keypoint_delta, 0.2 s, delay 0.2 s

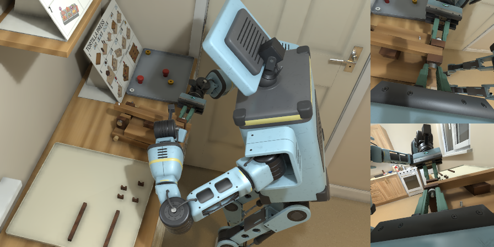R 125 1279 1304, -34 1 -94, -94 1 34, 18. L 92 1276 1215, 22 74 64, 95 1 -33, 21. Base. Camera 1380, 7 71 70, 99 -10 0

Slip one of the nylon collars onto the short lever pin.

R499499495485500506518500493 L497500498477500507516500493 B500500500
